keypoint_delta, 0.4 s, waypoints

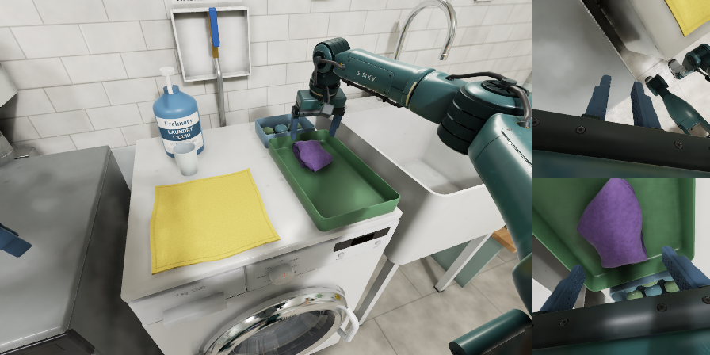R 127 338 610, -4 98 20, -99 -1 -17, 100. L -360 293 219, 10 98 18, 87 0 -49, 28. Base. Head -20 39. Camera 1277, 0 63 78, 100 0 0

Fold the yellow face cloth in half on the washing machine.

R479485501463502456562504508 L513514551507496506508498507 B500500500
